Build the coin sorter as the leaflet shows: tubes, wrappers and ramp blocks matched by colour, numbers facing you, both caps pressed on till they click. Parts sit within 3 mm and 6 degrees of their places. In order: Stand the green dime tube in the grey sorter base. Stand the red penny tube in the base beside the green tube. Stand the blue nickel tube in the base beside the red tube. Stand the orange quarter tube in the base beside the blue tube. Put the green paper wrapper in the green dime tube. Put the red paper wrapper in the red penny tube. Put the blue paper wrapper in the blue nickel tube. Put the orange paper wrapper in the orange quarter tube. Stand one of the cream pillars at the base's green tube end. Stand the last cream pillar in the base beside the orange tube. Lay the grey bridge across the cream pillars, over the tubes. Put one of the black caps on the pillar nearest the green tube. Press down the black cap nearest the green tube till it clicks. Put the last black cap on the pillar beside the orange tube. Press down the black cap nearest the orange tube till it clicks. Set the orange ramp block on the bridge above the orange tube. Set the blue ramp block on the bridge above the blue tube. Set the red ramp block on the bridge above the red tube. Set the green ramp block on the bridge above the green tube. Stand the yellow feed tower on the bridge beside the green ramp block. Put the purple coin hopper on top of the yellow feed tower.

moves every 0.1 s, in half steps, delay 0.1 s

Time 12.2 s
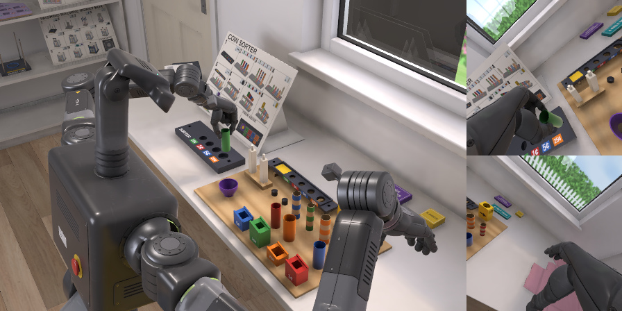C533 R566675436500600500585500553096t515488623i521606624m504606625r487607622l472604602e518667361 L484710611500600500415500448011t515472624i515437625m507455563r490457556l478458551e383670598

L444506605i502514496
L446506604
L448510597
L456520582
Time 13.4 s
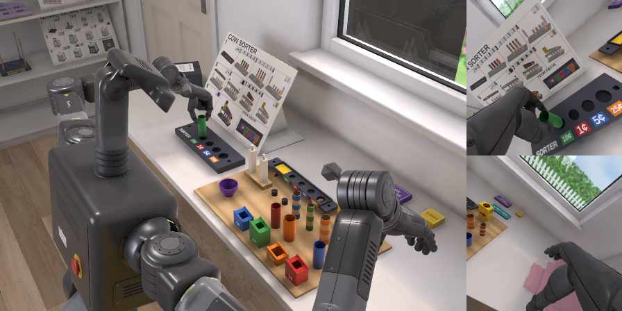C533 R566675436500600500585500553096t515488623i521606624m504606625r487607622l472604602e518667361 L466719645500600500415500447011t516472624i515436626m507455563r490457557l478458551e377671596

Lm500500502r500501501
hold
L501498498
hold
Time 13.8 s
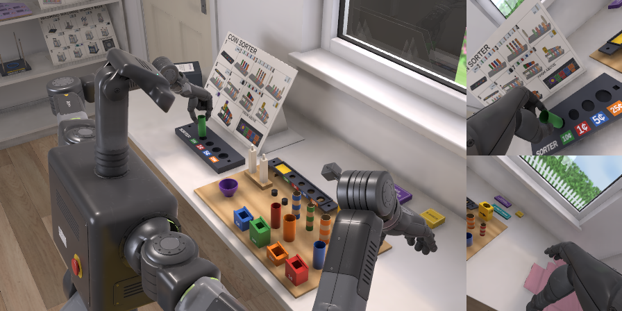C533 R566675436500600500585500553096t515488623i521606624m504606625r487607622l472604602e518667361 L466719645500600500415500447011t515472624i515436626m507455565r490458558l479459552e377671596

L501498498
hold
hold
L500504500499500498500
L499512502499500496500
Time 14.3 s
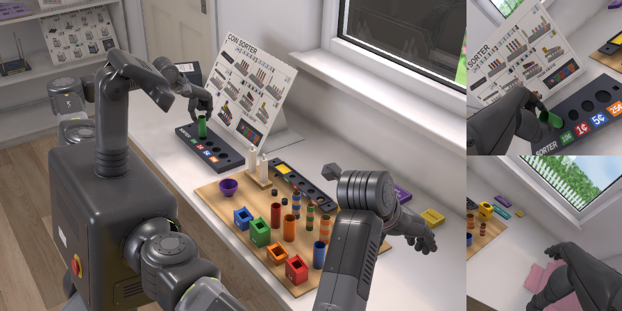C533 R566675436500600500585500553096t515488623i521606624m504606625r487607622l472604602e518667361 L467720645500600500415500448011t515472624i515436626m507455565r490458558l479459552e377671596

L499514502
L501510502
L500508500
L499510498
